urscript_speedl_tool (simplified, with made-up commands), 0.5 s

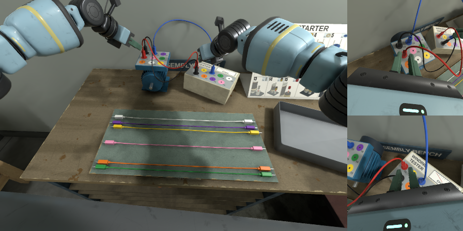R 128 339 592, -23 72 66, 93 -2 36, 18. L -151 291 609, 47 71 53, 74 0 -67, 18. Base. Camera 1349, 0 77 63, 100 0 0

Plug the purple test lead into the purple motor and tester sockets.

right: speedl(in_tool([-0.119, 0.011, -0.137, 0.01, -0.32, -0.30]), a=5)
right: rq_move(233)
left: speedl(in_tool([-0.043, 0.019, -0.083, -0.01, -0.26, 0.18]), a=5)
left: rq_move(233)
set_base([0.000, 0.000, 0.000])
